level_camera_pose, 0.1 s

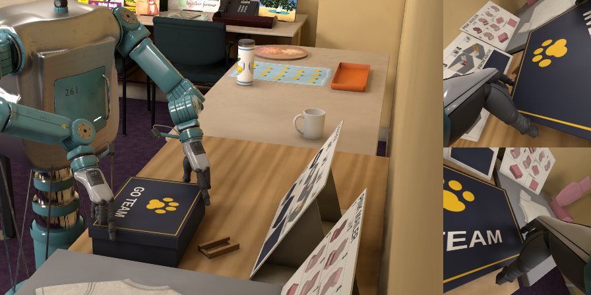R -262 789 1427, 1 100 -1, 51 -1 -86, 71, tips 15 -12 123, 15 106 124, 6 43 74. L -46 791 1619, 0 100 -1, -51 1 86, 72, tips 15 13 123, 16 -106 124, 6 -43 74. Base. Camera 865, 1 38 93, 100 -2 0
R435697607501600499551499414071t500500500i500500500m500500500 L489698655500600499449501586072t500500500i500500500m500500500 B500500500

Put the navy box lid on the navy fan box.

R435697607501600499551499414072i500501499m500500499 L489697655500600499449501586072t501500500i500499500
